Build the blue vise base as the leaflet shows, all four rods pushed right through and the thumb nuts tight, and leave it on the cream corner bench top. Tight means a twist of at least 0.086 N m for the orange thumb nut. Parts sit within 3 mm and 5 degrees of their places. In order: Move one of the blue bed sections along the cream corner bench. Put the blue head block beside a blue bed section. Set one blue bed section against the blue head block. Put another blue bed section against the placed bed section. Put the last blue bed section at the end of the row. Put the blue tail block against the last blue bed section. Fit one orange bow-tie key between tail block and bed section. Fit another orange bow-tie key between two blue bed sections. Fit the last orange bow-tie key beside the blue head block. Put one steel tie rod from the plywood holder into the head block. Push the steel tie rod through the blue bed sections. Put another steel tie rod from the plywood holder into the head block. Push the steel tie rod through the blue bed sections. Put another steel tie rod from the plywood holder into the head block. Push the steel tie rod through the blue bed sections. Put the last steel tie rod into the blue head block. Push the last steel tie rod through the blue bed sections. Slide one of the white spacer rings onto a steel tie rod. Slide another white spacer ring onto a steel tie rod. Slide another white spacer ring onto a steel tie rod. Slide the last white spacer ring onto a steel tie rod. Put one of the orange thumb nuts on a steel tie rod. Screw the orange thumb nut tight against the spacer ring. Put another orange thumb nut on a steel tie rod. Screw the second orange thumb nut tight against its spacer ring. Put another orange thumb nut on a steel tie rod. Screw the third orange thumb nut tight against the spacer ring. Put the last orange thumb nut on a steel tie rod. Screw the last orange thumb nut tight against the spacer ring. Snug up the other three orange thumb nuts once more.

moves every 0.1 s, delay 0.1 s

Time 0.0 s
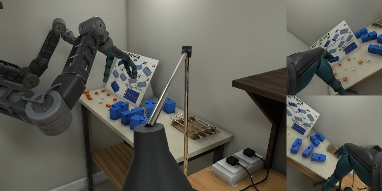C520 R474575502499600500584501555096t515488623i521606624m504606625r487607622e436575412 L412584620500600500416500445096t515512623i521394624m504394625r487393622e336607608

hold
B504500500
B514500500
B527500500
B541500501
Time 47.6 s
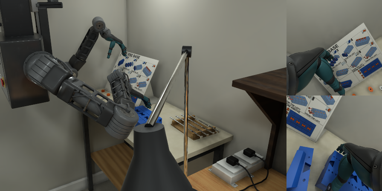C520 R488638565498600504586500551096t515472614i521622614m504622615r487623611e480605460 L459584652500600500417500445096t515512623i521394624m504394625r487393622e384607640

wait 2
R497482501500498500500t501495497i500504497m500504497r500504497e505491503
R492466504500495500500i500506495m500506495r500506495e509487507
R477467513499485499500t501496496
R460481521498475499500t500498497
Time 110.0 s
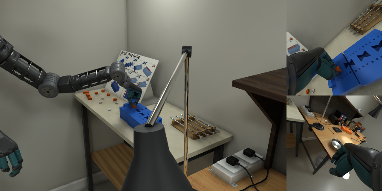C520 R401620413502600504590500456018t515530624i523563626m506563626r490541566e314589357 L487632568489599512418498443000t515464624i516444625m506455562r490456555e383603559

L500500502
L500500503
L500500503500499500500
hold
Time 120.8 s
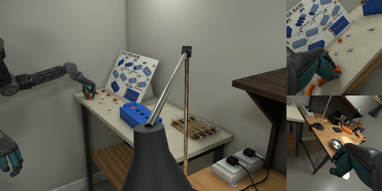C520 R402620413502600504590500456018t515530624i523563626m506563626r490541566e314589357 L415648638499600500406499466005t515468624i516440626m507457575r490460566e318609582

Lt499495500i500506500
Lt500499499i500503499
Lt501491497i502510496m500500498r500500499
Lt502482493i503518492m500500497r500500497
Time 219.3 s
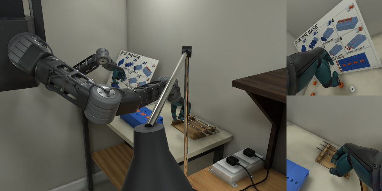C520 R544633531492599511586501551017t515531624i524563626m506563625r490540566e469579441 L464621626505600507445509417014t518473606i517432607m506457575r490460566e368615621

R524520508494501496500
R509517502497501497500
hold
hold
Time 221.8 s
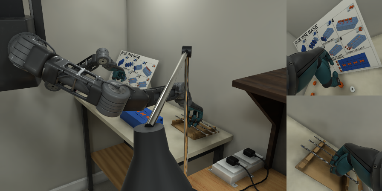C520 R558643534500600501586500550007t515535624i524554625m506560625r490540566e473581457 L464621626505600507445509417014t518473606i517432607m506457575r490460566e368615621

Rr500500497
Rt501506498i498493498r500500497
Ri498492497r500500497
Rt501507498r500501497
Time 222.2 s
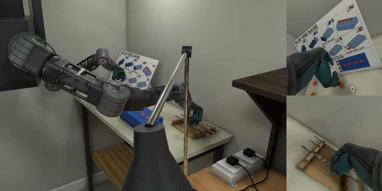C520 R557643534500600501587500550002t515538623i524555625m506556623r490540562e473581457 L464621626505600507445509417014t518473606i517432607m506457575r490460566e368615621

Rr500501497
hold
Rr500501498
hold
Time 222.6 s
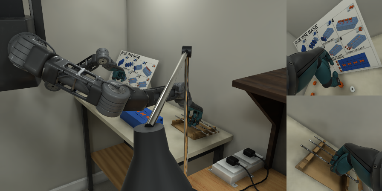C520 R557643534500600501587500550002t515538623i524554625m506556623r490542557e473581457 L464621626505600507445509417014t518473606i517432607m506457575r490460566e368615621

R500498500
R500488500r500501499
R500475500
R499460498499500500500
R494453494498501500500i499495498m500497499
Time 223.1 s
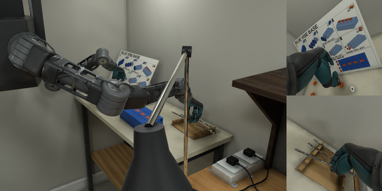C520 R557636534500600501587500550002t514538623i523553625m506557624r490543556e474580455 L464621626505600507445509417014t518473606i517432607m506457575r490460566e368615621

R482463482497502498500
R469482468495503497500
R460495458493504497500e483489449
R457499456492504496500e480486450
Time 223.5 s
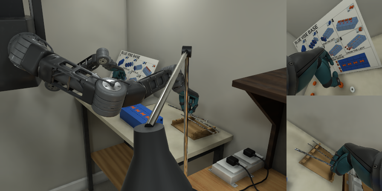C520 R548623524504600495588499547002t514538623i523553625m506556624r490543556e472575443 L464621626505600507445509417014t518473606i517432607m506457575r490460566e368615621

R456501455492504496500
R456501455492504496500
R457504456492505497500
R461508460493504497500
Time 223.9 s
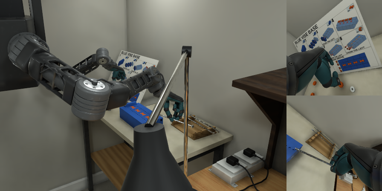C520 R528624502510598482591498541002t514538623i523553625m506556624r490543556e459567419 L464621626505600507445509417014t518473606i517432607m506457575r490460566e368615621

R473523475495503498500
R485536490
R492531503m499496499
R495516507
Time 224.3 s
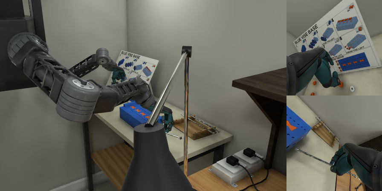C520 R519635496511597478592498538002t514538623i523553625m506556624r490543556e455567415 L464621626505600507445509417014t518473606i517432607m506457575r490460566e368615621

R497505505
hold
hold
R500500500
hold
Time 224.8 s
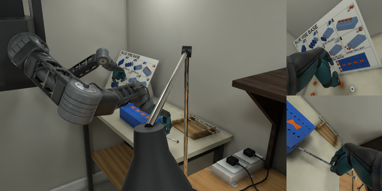C520 R519636497511597478592498538002t514537623i523553625m506556624r490543556e456568415 L464621626505600507445509417014t518473606i517432607m506457575r490460566e368615621

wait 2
R501500500499503498500
R501500500497507496500
R500500501497509496500t503509498m500496498
R500500501497508496500
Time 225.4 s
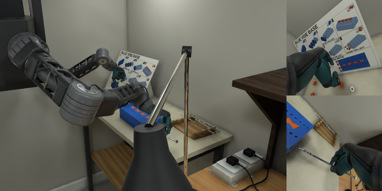C520 R519636497513596474595496531002t515537624i523553625m506555624r490543556e457571418 L464621626505600507445509417014t518473606i517432607m506457575r490460566e368615621

R500500500498505498500
hold
hold
hold
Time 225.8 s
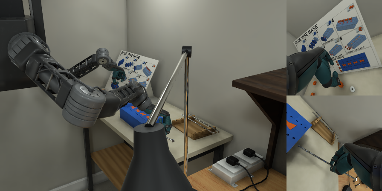C520 R519636497513595472596494527002t515537624i524553625m506555624r490543556e458572419 L464621626505600507445509417014t518473606i517432607m506457575r490460566e368615621

hold
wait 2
R499498501499500499500
R497497502498499499500
R496496503497499499500
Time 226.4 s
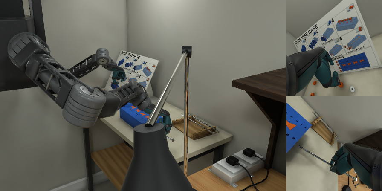C520 R519636497514595471596494527002t515537624i524553625m506555624r490543556e458572419 L464621626505600507445509417014t518473606i517432607m506457575r490460566e368615621

R496496502497499499500e504498504
hold
R500499500499500500500
Rt501509497i499494499m500496498
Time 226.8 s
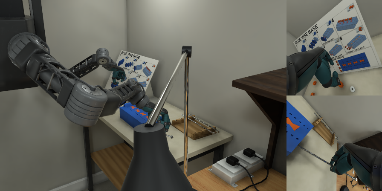C520 R517634498516593468596494528002t515537624i524553625m506555624r490543556e459572420 L464621626505600507445509417014t518473606i517432607m506457575r490460566e368615621

hold
hold
hold
hold
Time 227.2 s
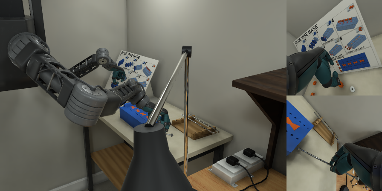C520 R517635498515593468596494528002t515537624i524553626m506555624r490543556e459572420 L464621626505600507445509417014t518473606i517432607m506457575r490460566e368615621

hold
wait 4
R500499500504501501500
R499499500508501502500
R499499499506501502500t501510497i498493497
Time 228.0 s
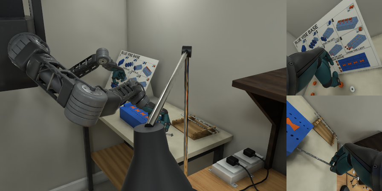C520 R517635498515594470596494528002t515537624i524553626m506555624r490543556e459572420 L464621626505600507445509417014t518473606i517432607m506457575r490460566e368615621

hold
hold
hold
hold
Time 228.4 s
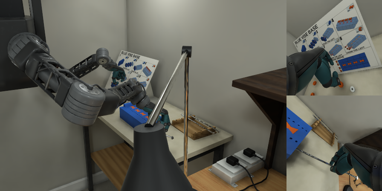C520 R517634498513596474596494526002t515537624i524552625m506555624r490543556e458570418 L464621626505600507445509417014t518473606i517432607m506457575r490460566e368615621

hold
hold
Rt503516494i498492497m500493497
Rt503518493m500493496
Ri498491496m499493496
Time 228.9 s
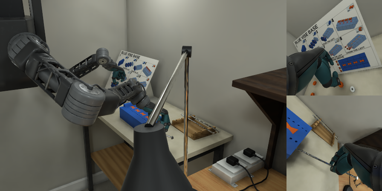C520 R517634498513596474596494526001t515537624i524552626m506554624r490543556e458570418 L464621626505600507445509417014t518473606i517432607m506457575r490460566e368615621

Ri497490496
Rt503517494
hold
Ri498489496
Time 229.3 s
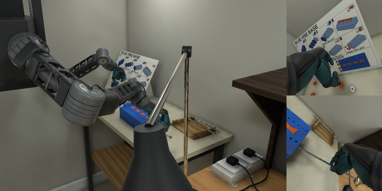C520 R517634498513596474596494526001t515538624i523553626m505554623r490543556e458570418 L464621626505600507445509417014t518473606i517432607m506457575r490460566e368615621

hold
hold
R500500500500498500500
R500500500500496501500
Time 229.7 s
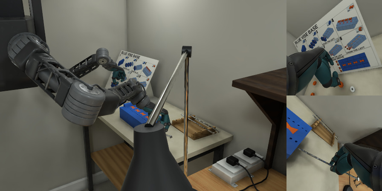C520 R517634498513596475596494527001t515538624i523553626m505554623r490543556e458570418 L464621626505600507445509417014t518473606i517432607m506457575r490460566e368615621

hold
R501499499501499500500
hold
R500500500
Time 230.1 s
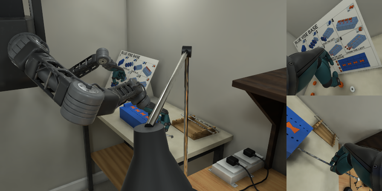C520 R517634498513596476595495530001t515538624i523553626m505554623r490543556e457569417 L464621626505600507445509417014t518473606i517432607m506457575r490460566e368615621

hold
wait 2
R497499503498502500500
R494498506497503499500
hold
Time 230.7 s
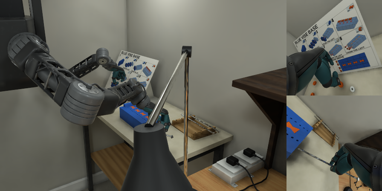C520 R516634499513596474596495528001t515538624i523553626m505554623r490543556e458571419 L464621626505600507445509417014t518473606i517432607m506457575r490460566e368615621

R498500502
R500500501500501500500
hold
R500500501
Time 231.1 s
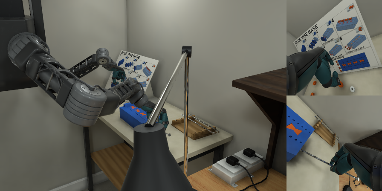C520 R515634500513595473596494527001t515538624i523553626m505554623r490543556e458571419 L464621626505600507445509417014t518473606i517432607m506457575r490460566e368615621

R499499500
hold
R499498500
R499498500501499500500t502518493i498489495m500494497
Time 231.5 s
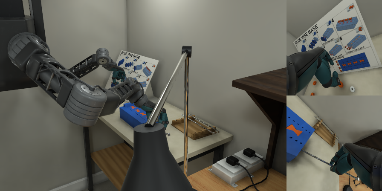C520 R515634500513595473596494527001t515538624i523553626m505554623r490543556e458572420 L464621626505600507445509417014t518473606i517432607m506457575r490460566e368615621

R499499500501499501500
R500500500502499501500
R501501501502498501500
R503504500504497503500
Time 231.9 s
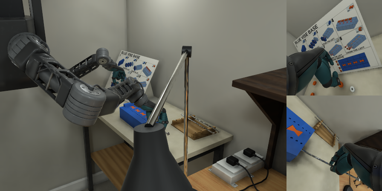C520 R515633500513596475596495528001t515538624i525552626m506554623r490543556e458571419 L464621626505600507445509417014t518473606i517432607m506457575r490460566e368615621

R505507499507496504500
R506509499508495505500
R506509500508494505500
R506509501508494505500
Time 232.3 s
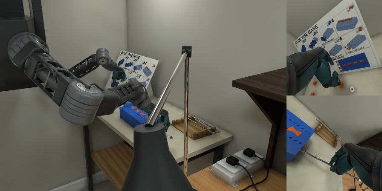C520 R517637500508598484594498534001t515538624i525552626m506554623r490543556e456568415 L464621626505600507445509417014t518473606i517432607m506457575r490460566e368615621

R506510502507495504500
R506510502507495504500
R505509503507495504500
R504508503506496504500
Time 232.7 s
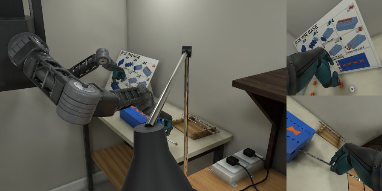C520 R519640501503600494592500540001t515538624i525552626m506554623r490543556e455568415 L464621626505600507445509417014t518473606i517432607m506457575r490460566e368615621

R503507504505496503500
R502507505505496503500
R502507504505497502500
R501504503t504518493i496488495m500495498
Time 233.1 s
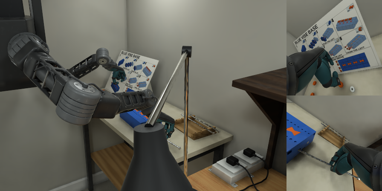C520 R521643502498600502589501545000t514538624i525552625m506554623r490543556e455568415 L464621626505600507445509417014t518473606i517432607m506457575r490460566e368615621

hold
hold
R500500500
hold
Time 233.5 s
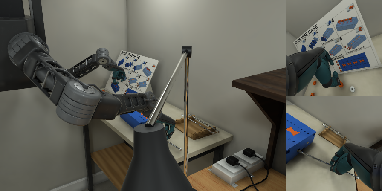C520 R521644503498600504589500546001t514538624i524552626m506555624r490543556e455568415 L464621626505600507445509417014t518473606i517432607m506457575r490460566e368615621

hold
R502500497
R503499494
R499497493498505499500
R492494493495510498500
R488492494494512497500
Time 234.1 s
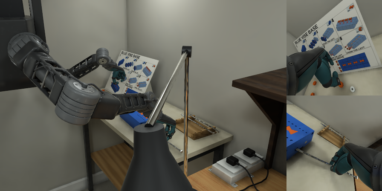C520 R521644501498600503590500544001t515538624i524552626m506555624r490543556e455568414 L464621626505600507445509417014t518473606i517432607m506457575r490460566e368615621

R488491495494511496500
R489488497491511495500
R488485501488510493500
R487483504486510492500
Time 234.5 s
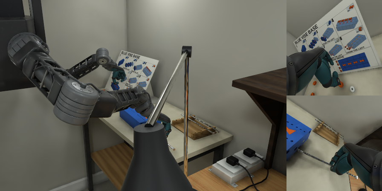C520 R516639498505599491596498526001t515538624i524552626m506555624r490543556e455569415 L464621626505600507445509417014t518473606i517432607m506457575r490460566e368615621

R487484505486509493500
R492490504491506496500
R497496502
hold
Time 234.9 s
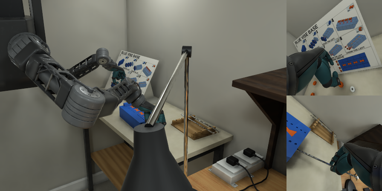C520 R512634500511596476598493517001t515538624i524552626m506555624r490543556e458573419 L464621626505600507445509417014t518473606i517432607m506457575r490460566e368615621

R500500500
hold
hold
hold
R507509498505495503500
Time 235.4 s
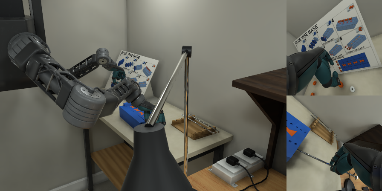C520 R512634499511596475598493517001t515538624i524552626m506555624r490543556e458573420 L464621626505600507445509417014t518473606i517432607m506457575r490460566e368615621

R512515496510491506500
R510511494508493504500
hold
hold
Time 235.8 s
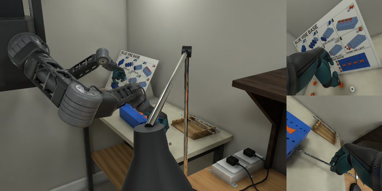C520 R515638498508599485597496525001t515538624i524552626m506555624r490543556e455570416 L464621626505600507445509417014t518473606i517432607m506457575r490460566e368615621

hold
Rt505518493m500493497
hold
hold
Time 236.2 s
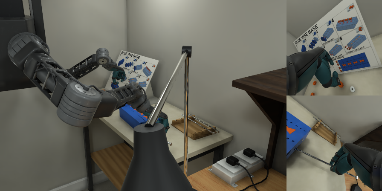C520 R515638498508599485597496525001t515538624i524552626m507555624r490543556e455570415 L464621626505600507445509417014t518473606i517432607m506457575r490460566e368615621

R500500502498501499500
R499499503495503498500e506504507
hold
hold
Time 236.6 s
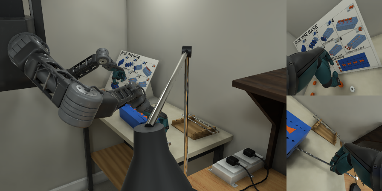C520 R515638499509598481597496523001t515538624i524552626m507554624r490543556e457571418 L464621626505600507445509417014t518473606i517432607m506457575r490460566e368615621

R500500499499500500500
hold
hold
R499499501498500499500
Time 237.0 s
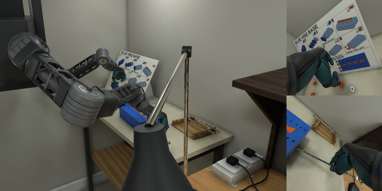C520 R515638499509598480597496523001t516538624i524552626m507554624r490543556e457571418 L464621626505600507445509417014t518473606i517432607m506457575r490460566e368615621

R497497502496500499500
R496496503495500499500
R496497503496501499500
R496497502497502498500
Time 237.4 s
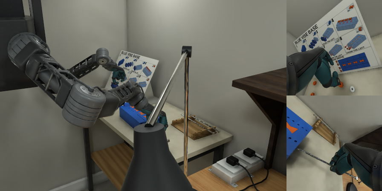C520 R514637500510596476597495523001t516538624i524552626m507554624r490543556e458572419 L464621626505600507445509417014t518473606i517432607m506457575r490460566e368615621

R496497502497502498500
R496497502497502498500
R497497503497502498500
R497496503497502498500
